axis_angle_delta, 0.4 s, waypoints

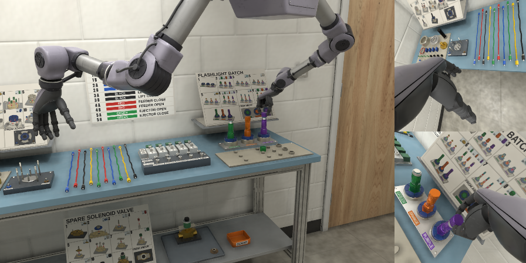R 294 -549 1021, 0 1 -100, 98 -18 0, 13, tips 14 27 124, 22 66 125, 5 45 63, -12 42 56, -28 39 52. L 492 451 1140, -37 -5 -93, -93 -7 37, 96, tips 15 12 123, 26 -105 124, 5 -106 125, -16 -106 122, -40 -102 103. Base. Camera -441 945 1402, 60 -75 -28, -79 -61 -3

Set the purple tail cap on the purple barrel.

right position: 0.0 0.0 -1.1; gripper: 0.0; thumb: 0.3 1.1 -0.3; index: -0.1 -1.0 -0.3; middle: 0.0 0.0 0.0; ring: 0.0 0.1 0.0; little: 0.0 0.1 -0.1
left position: 0.0 0.0 0.0
base: 0.0 0.0 0.0
